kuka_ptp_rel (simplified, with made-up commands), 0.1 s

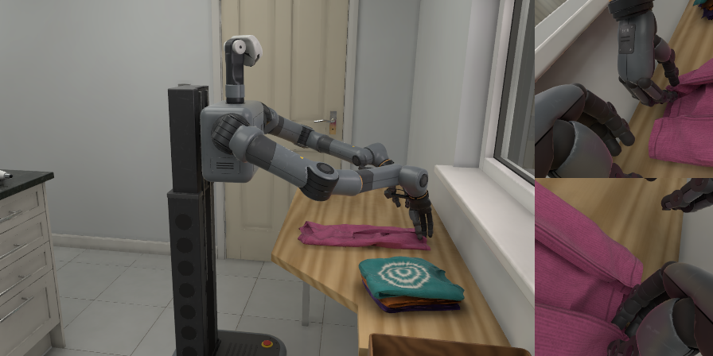R joints 61 27 -59 68 65 -60 -30, 685 -35 34, 16 -26 -95, 29 93 -21, 9, tips 17 35 123, 25 60 124, 6 61 124, -14 61 121. L joints 42 57 -53 104 57 -35 9, 647 123 93, 23 -13 -97, -68 69 -25, 29, tips 17 -24 124, 26 -70 125, 6 -70 125, -15 -70 121. Torso joints 638. Base. Camera 377 -1522 614, -14 96 -26, 99 14 0

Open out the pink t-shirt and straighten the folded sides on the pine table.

R: PTP_REL {A1 -0.62, A2 0.40, A3 0.46, A4 0.71, A5 0.09, A6 0.76, A7 -0.06}
R: GRIP(20.3)
R: SET_index({index_x 0.2, index_y 2.8, index_z 0.3})
R: SET_middle({middle_x 0.0, middle_y 2.7, middle_z 0.1})
R: SET_ring({ring_x -0.2, ring_y 3.7, ring_z 0.0})
L: GRIP(29.3)
